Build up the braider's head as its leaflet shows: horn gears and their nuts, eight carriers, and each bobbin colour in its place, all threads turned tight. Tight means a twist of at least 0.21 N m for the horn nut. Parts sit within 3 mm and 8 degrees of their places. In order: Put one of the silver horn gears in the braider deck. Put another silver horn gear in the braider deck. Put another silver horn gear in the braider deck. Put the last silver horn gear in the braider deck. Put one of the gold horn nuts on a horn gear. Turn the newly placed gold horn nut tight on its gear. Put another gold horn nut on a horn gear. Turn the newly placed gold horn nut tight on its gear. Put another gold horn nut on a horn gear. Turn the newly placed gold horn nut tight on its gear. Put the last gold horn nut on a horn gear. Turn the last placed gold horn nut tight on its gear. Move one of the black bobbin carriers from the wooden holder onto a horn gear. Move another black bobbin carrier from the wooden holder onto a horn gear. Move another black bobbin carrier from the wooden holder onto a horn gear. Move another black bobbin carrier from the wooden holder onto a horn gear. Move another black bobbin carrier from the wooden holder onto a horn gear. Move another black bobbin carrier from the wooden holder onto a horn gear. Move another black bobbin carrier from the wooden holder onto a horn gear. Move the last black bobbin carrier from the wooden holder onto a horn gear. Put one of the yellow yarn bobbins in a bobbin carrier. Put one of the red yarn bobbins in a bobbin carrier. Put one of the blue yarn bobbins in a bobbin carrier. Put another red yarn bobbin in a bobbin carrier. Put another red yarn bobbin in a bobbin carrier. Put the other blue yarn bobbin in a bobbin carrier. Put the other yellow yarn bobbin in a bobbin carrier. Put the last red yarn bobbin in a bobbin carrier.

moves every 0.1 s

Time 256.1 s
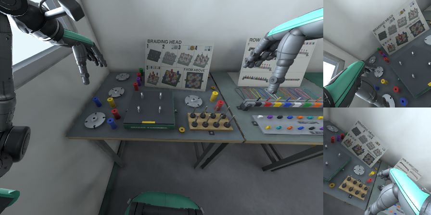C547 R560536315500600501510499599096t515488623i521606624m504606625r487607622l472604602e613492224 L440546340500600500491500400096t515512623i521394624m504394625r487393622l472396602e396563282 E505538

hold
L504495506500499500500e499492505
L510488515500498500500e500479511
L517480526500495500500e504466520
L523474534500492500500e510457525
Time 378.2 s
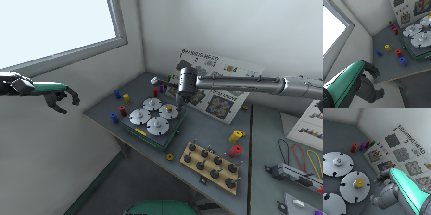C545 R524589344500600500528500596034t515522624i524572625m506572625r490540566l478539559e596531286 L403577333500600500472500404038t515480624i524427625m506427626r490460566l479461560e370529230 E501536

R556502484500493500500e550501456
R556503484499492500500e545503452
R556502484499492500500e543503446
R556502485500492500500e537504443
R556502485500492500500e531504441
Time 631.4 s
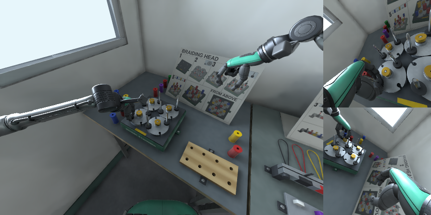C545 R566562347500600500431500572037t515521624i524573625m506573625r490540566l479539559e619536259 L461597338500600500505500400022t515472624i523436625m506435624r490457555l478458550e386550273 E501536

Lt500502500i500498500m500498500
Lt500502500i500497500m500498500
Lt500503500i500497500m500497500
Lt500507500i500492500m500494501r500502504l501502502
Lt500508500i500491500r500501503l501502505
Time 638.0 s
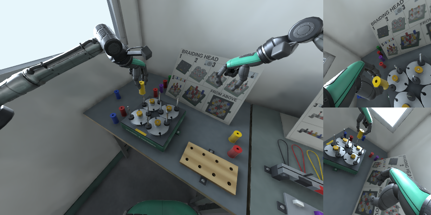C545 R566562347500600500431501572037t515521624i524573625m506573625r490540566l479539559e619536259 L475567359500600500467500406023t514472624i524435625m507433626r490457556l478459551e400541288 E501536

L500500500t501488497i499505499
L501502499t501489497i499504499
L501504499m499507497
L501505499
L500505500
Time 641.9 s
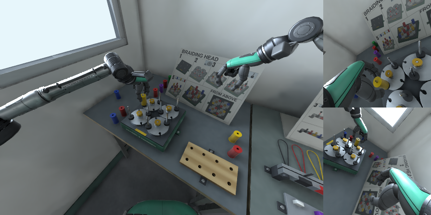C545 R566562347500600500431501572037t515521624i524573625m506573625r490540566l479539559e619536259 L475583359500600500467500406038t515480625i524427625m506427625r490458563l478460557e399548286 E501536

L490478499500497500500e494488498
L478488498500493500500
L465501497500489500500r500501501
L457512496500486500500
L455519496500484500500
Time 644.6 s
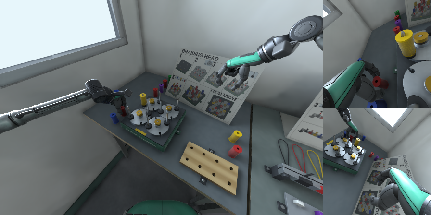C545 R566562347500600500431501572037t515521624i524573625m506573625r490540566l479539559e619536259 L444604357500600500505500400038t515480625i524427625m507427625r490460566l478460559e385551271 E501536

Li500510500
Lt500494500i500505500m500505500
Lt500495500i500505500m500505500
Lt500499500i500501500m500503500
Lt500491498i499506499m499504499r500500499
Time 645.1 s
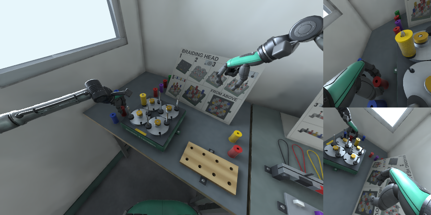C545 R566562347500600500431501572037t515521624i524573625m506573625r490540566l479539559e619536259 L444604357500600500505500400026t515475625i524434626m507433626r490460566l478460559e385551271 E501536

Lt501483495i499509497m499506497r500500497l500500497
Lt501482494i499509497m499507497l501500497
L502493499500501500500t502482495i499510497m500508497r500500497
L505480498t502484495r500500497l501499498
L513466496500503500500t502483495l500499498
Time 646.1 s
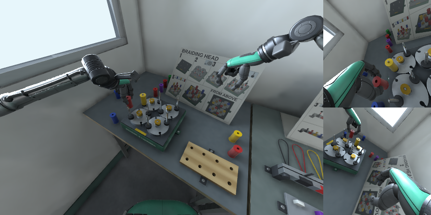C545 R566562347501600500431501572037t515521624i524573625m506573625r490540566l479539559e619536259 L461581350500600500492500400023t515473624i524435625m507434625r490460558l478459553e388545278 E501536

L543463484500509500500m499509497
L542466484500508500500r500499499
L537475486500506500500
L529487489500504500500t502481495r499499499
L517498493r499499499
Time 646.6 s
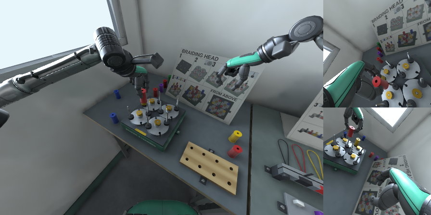C545 R566562347500600500431501572037t515521624i524573625m506573625r490540566l479539559e619536259 L480567343500600500480500402023t515473624i524435625m506434625r490458557l478458551e398541287 E501536

L507500497t502482495m500508497r499499499
Li498510497r500499499
Lt502483495
L500500500m500507497
Lt502484496i498509498m500507498r500499500
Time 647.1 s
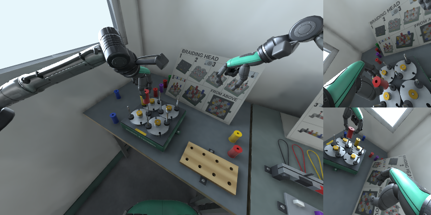C545 R566562347500600500431501572037t515521624i524573625m506573625r490540566l479539559e619536259 L482567342500600500479500402023t515473624i524435625m506434625r490457556l478458551e400541288 E501536

L501502500
L501503500
L501505500
L500505500t502485496m500506497
L500506500t502486496i499508497
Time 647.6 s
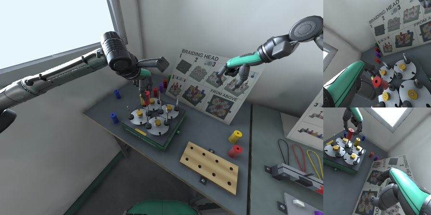C545 R566562347500600500431501572037t515521624i524573625m506573625r490540566l479539559e619536259 L482569342500600500479500402023t515473624i524435626m506434625r490457556l478458551e400542288 E501536

L500505500m500506498
L500505500
L500505499t502483496i498509498m500507498
Lt502481495i498510497m500508497
hold
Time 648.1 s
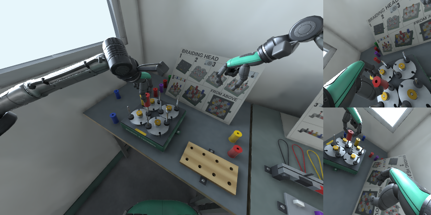C545 R566562347500600500431501572037t515521624i524573625m506573625r490540566l479539559e619536259 L482571342500600500479500402023t515473624i523435626m506434625r490457556l478458551e399543288 E501536

Lt502482495
Lt502483495i499510497
hold
L500504500
L500512500e497502498
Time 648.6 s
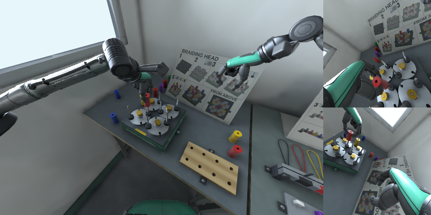C545 R566562347500600500431501572037t515521624i524573625m506573625r490540566l479539559e619536259 L482572342500600500479500402023t515473624i524435625m507434625r490457556l478458551e399544288 E501536

L500520500
L500522500t502484496m500507498
L500522499i498509498
L500521499500501499500
L500518499
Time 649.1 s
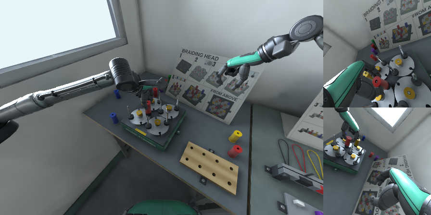C545 R566562347500600500431501572037t515521624i524573625m506573625r490540566l479539559e619536259 L482583342500600500479500402023t515473625i524435626m507434625r490457556l478458551e398547286 E501536

L500512500500500500500t502485496
Lt502486496i499509497m499506497
L500501500m499506498
Lt502487497i499508498
Lt502485496
Lt502483496i498509498m500506498
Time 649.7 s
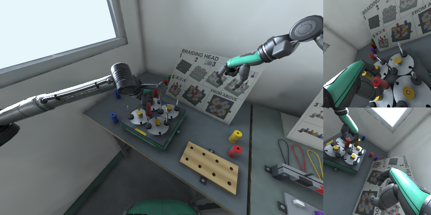C545 R566562347500600500431501572037t515521624i524573625m506573625r490540566l479539559e619536259 L482585342500600500479500402023t515473624i524435626m506434625r490457556l478458551e398549286 E501536

Lt502487497i499507498m500505498
Lt501496499i500502499m500502499
Lt500501500i500499500m500499500
Lt500502500i500499500
Lt500502500i500498500m500498500
Lt500502500i500497500m500497500
Lt500505500i500493500m500494500r500501501l500501501
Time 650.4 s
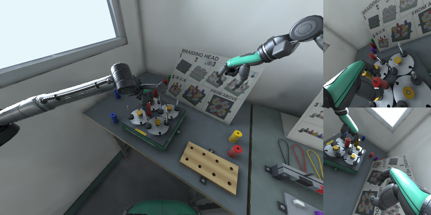C545 R566562347500600500431501572037t515521624i524573625m506573625r490540566l479539559e619536259 L482585342500600500479500402030t515477625i524432626m506431625r490457556l478458551e398549286 E501536

Lt500504500r500500503l500500503
Lm500497500r500502506l500501503
Lr500501503l501502506
L500498499r500503504
L500488499r500502504l500500503
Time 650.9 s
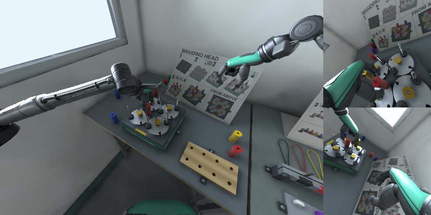C545 R566562347500600500431501572037t515521624i524573625m506573625r490540566l479539559e619536259 L482585342500600500479500402038t515480625i524427626m506427625r490459561l479461557e398549286 E501536

L497477500l500500502
L486472501
L472476501r500499502
L457484502l501500501e472488476
L449491502e468489468
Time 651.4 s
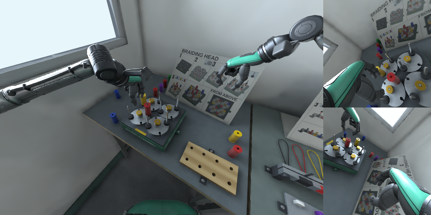C545 R566562347500600500431500572037t515521624i524573625m506573625r490540566l479539559e619536259 L472575342500600500479500402038t515480625i524427626m506427625r490460566l479461559e392544281 E501536

L444498502
L444502502
L446511501
L450519502
L459531501
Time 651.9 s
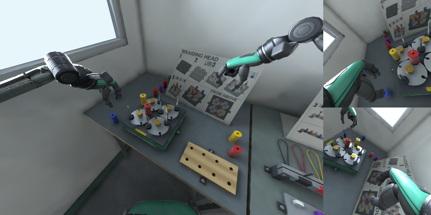C545 R566562347500600500431500572037t515521624i524573625m506573625r490540566l479539559e619536259 L443580344500600500479500402038t515480625i524427626m506427625r490460566l479461560e378542263 E501536

L469538501
L482537500
L492529500
L498517499
hold
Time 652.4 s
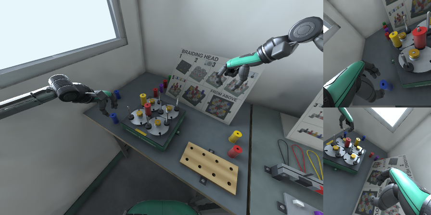C545 R566562347500600500431501572037t515521624i524573625m506573625r490540566l479539559e619536259 L436594344500600500479500402038t515480625i524427626m506427625r490460566l479461560e375544256 E501536

hold
hold
L500504500
L500509500
L500515499
L500516500
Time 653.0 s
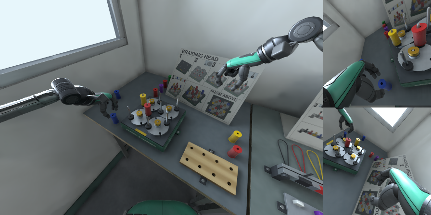C545 R566562347500600500431501572037t515521624i524573625m506573625r490540566l479539559e619536259 L436597344499600500479500402038t515480625i524427626m506427625r490460566l479461560e375544256 E501536

L500517500500500499500
L500517499
L500512499
L500507499
hold
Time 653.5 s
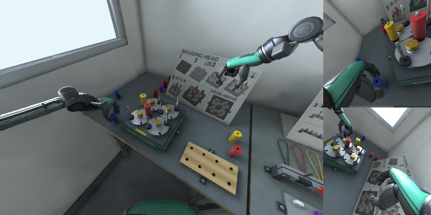C545 R566562347500600500431501572037t515521624i524573625m506573625r490540566l479539559e619536259 L436604344500600500479500402038t515480625i524427626m506427625r490460566l479461560e375546256 E501536

hold
hold
Lt500494500i500507500m500505500
Lm500510500
Lt500494500i500507500m500505500
Lt500495500i500505500m500505500
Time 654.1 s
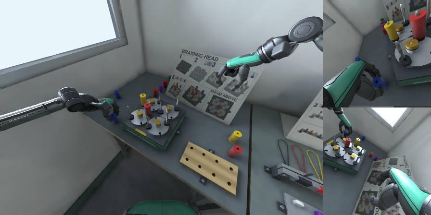C545 R566562347500600500431501572037t515521624i524573625m506573625r490540566l479539559e619536259 L436604344500600500479500402027t515475625i524434626m506433626r490460566l479461560e375546256 E501536

L500500500t500494499i499504499m500502499
Lt501486496i499507497m500507497r500500497l500500498
Lt502478492i498511496m500511495
Lt502480494i499509497m500510496r500500497l501500497
L500493500t502480494i498510497m500511496r500500497l501500497
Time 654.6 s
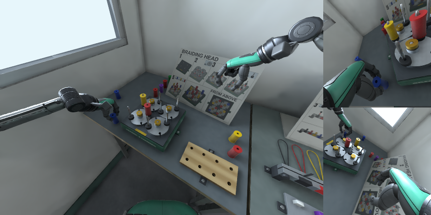C545 R566562347500600500431501572037t515521624i524573625m506573625r490540566l479539559e619536259 L436604344500600500479500402023t515473624i524436625m506434625r490460563l479461557e375546256 E501536

L500481500t502479494i498511497r500500497
L502467500t502478493r500500497l500500498
L506456498r500500497l500500498e500488504
L512449497e501488507
L518449495t502479494m499511496r500499497l500499498e504490512
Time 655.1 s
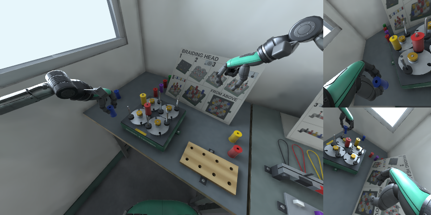C545 R566562347501600500431501572037t515521624i524573625m506573625r490540566l479539559e619536259 L439587343500600500479501402023t515473624i524436625m507434625r490460559l479460554e375542257 E501536

L526453494
L533458491t502480494i498510497l500499498
L537464490t502481494i499509497m500510496r499499499
L538470490t502482495m500509497l500499499
L533481491i499509498r499499499l500499499
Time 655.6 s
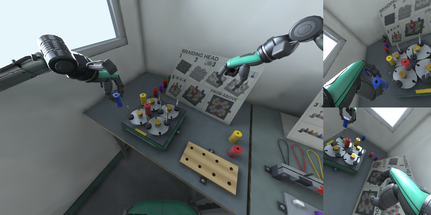C545 R566562347501600500431501572037t515521624i524573625m506573625r490540566l479539559e619536259 L454567339501600500479500402023t515473624i524436625m506434625r490459557l478459552e380540268 E501536

L525494493i498508498r500498499
L515502496
Lt502484496
hold
Lm500509497
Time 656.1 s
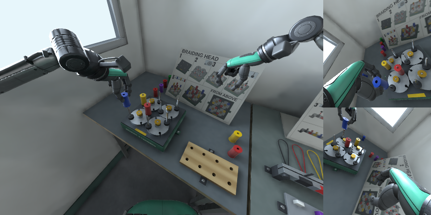C545 R566562347500600500431501572037t515521624i524573625m506573625r490540566l479539559e619536259 L462566337501600500479500402023t515473624i524436625m506434625r490457556l478458551e384540272 E501536

Lt502484496i499508498m500508497
Lt502485496i499507498
L501501500500500501500
L501503501t501485496
L501505501
L500507500
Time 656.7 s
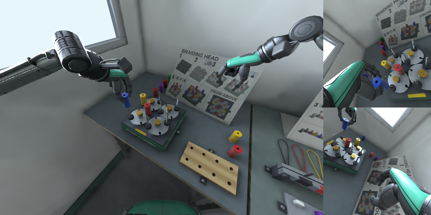C545 R566562347500600500431501572037t515521624i524573625m506573625r490540566l479539559e619536259 L462568337500600500479500402023t515473624i524436625m507434625r490457556l478458551e384541273 E501536

L500508499
L500509499
L500507500
L500503500
hold
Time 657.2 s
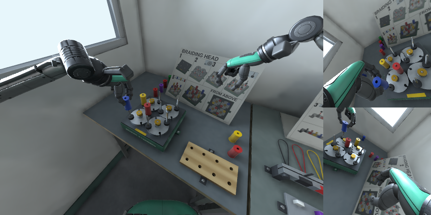C545 R566562347500600500431501572037t515521624i524573625m506573625r490540566l479539559e619536259 L462571337500600500479500402023t515473624i524436625m507434625r490457556l478458551e384542272 E501536

hold
L500508500
L500516500
L500522500e497503496
L500522500
L500521500
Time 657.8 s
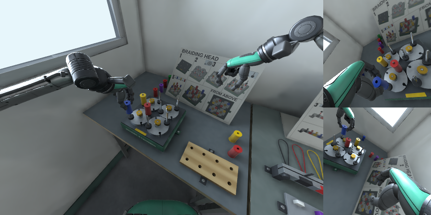C545 R566562347500600500431501572037t515521624i524573625m506573625r490540566l479539559e619536259 L462578337500600500479500402023t515473624i524436625m507434625r490457556l478458551e383543271 E501536

L500521499
L500515499
L500509499
hold
hold
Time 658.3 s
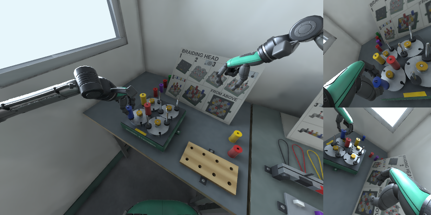C545 R566562347500600500431501572037t515521624i524573625m506573625r490540566l479539559e619536259 L462585337500600500479500402023t515473624i524436625m507434625r490457556l478458551e383545270 E501536

L500500500
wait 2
Lt501492498i499503499m500504499
Lt500499500i500500501m500501500
Lt500501500i500499500m500499500
Lt500502500i500499500m500498500
Lt500502500i500498500m500498500
Lt500502500i500497500m500497500
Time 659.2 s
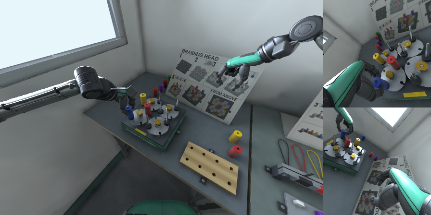C545 R566562347500600500431501572037t515521624i524573625m506573625r490540566l479539559e619536259 L462585337500600500479500402028t515476624i524434626m507432626r490457556l478458551e383545270 E501536

Lt500506500i500491500m500493500r500501504l500501503
Lt500505500m500494500
Lt500503500r500502507l501502506
Lr500500504
Lr500499503l500500503
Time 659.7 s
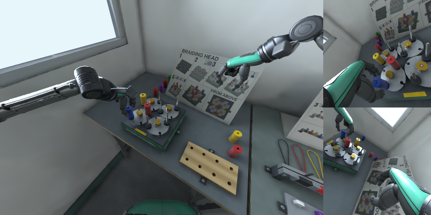C545 R566562347500600500431501572037t515521624i524573625m506573625r490540566l479539559e619536259 L462585337500600500479500402040t515481624i524425626m507425626r490459562l479460556e383545270 E501536

Lr500500502l500500502
L500495500i500501500l500500502
L500486500
L501475499500501500500r500501501
L502466498500502500500r500501501
L504462494500504500500r500501501
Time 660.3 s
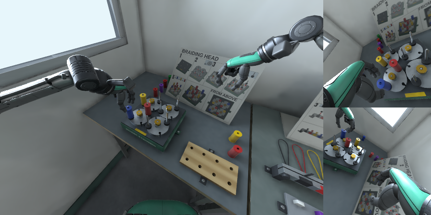C545 R566562347500600500431501572037t515521624i524573625m506573625r490540566l479539559e619536259 L462577337500600500478500403040t515481624i524426626m507425626r490459565l478460559e383543271 E501536

L507462490500505500500r500500501
L508468488500504500500r500500501
L508476489500503500500
L505485493
L503493497
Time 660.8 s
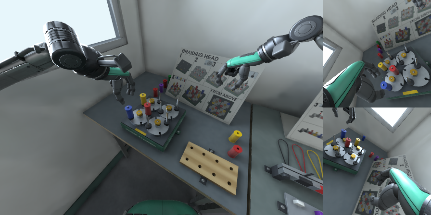C545 R566562347500600500431501572037t515521624i524573625m506573625r490540566l479539559e619536259 L465563332500600501472501404040t515481624i524426626m507425626r490460566l478460559e384539273 E501536

hold
hold
hold
B500501497
B501502487
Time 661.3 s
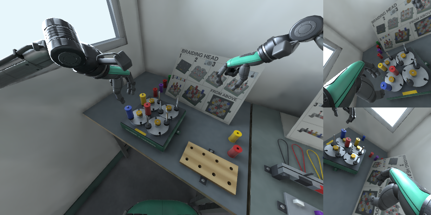C545 R566562347500600500431501572037t515521624i524573625m506573625r490540566l479539559e619536259 L466562332500600500472500404040t515481624i524426626m507425626r490460566l478460559e384539273 E501536

B501505472
B502508457
L500499500 B503510444
B504511433
B504513425
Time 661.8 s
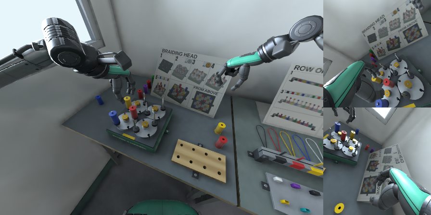C545 R566562347501600500431501572037t515521624i524573625m506573625r490540566l479539559e619536262 L466562332500600500472500404040t515481624i524426626m507425626r490460566l478460559e384539270 E501536

B504514421
B504514421
B504513424
B504512430
B503511440
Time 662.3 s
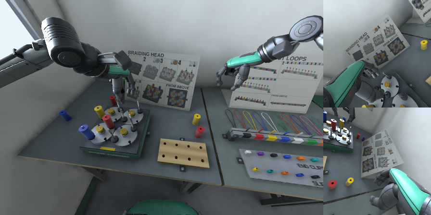C545 R566562347500600500431500572037t515521624i524573625m506573625r490540566l479539559e619536261 L466562332500600500472500404040t515481624i524426626m507425626r490460566l478460559e384539271 E501536

L500500500 B502509452
B501506467
B501503483
hold
hold
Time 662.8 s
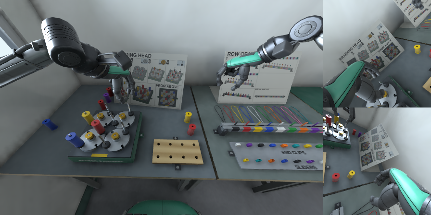C545 R566562347500600500431500572037t515521624i524573625m506573625r490540566l479539559e619536259 L466562332500600500472500404040t515481624i524426626m507425626r490460566l478460559e384539274 E501536

hold
hold
E504500
E524502
E555504
E586506
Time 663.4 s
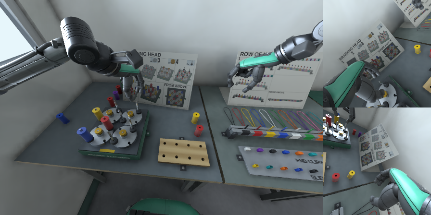C546 R578562339500600500439501580037t515521624i524573625m506573625r490540566l479539559e622536245 L477562335500600500461500408040t515481624i524426626m507425626r490460566l478460559e390539286 E507536

E603507
E598506
E572505
hold
hold
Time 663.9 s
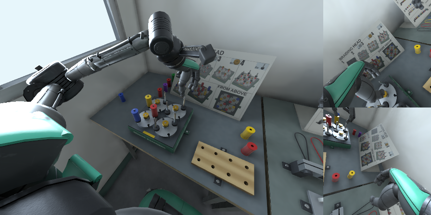C546 R614562300500600500475501597037t515521624i524573625m506573625r490540566l479539559e617536197 L519562335500600500429500430040t515481624i524426626m507425626r490460566l478460559e420539324 E530538

hold
hold
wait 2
L495503511500497500500t500499500m500501500
L489507523500494500500
L483512535500489500500
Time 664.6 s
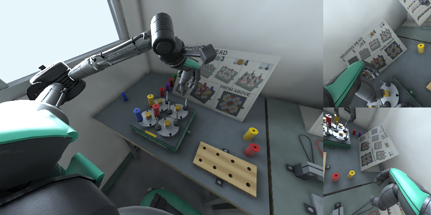C546 R615562299500600500476500597037t515521624i524573625m506573625r490540566l479539559e617536195 L518563340500600500431500428039t515480624i524426626m507426626r490460566l478460559e419539324 E531538

L479514542500484500500
L477516546500480500500
L477515547500478500500
L478515547500477500500
L478515547501476500500
